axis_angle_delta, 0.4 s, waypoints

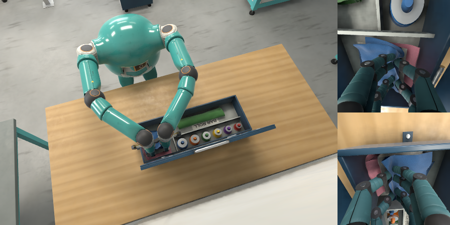R 645 -32 57, -4 6 -100, -100 -1 4, 0, tips 0 -12 146, 12 5 147, -12 3 148. L 643 35 57, -3 -6 -100, 100 -1 -3, 0, tips 0 9 146, 12 -4 146, -12 -4 148. Base. Camera 935 -2 1180, -38 9 -92, 28 96 -2

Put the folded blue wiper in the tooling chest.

right position: 0.1 -0.1 0.0; rotation: -0.01 -1.00 0.03 1.9; gripper: 2.3; thumb: 0.0 -1.0 0.0; index: 0.0 1.7 0.0; middle: 0.0 1.8 -0.2
left position: 0.2 0.0 0.0; rotation: -0.08 -1.00 0.00 1.7; gripper: 2.3; thumb: 0.0 1.3 0.0; index: 0.0 -1.6 0.1; middle: 0.0 -1.7 -0.1
base: 0.0 0.0 0.0
